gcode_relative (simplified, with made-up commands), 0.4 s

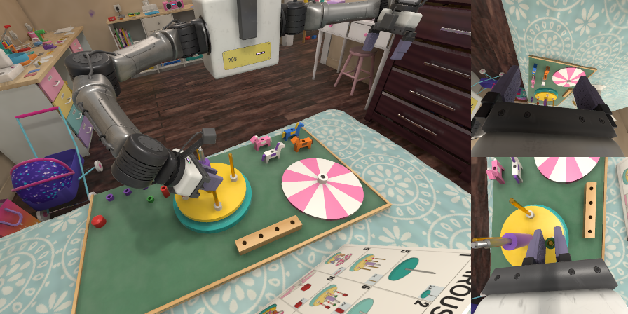R 591 -313 174, -12 66 -74, 98 17 0, 18. L 419 321 290, 1 -24 -97, 100 4 0, 94. Base. Camera 926 -345 542, -70 20 -68, 36 93 -9

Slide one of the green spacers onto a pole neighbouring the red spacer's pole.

T1 G91 G1 X0.1 Y0.0 Z-49.4 A0.0 B0.0 C0.0 S8.8
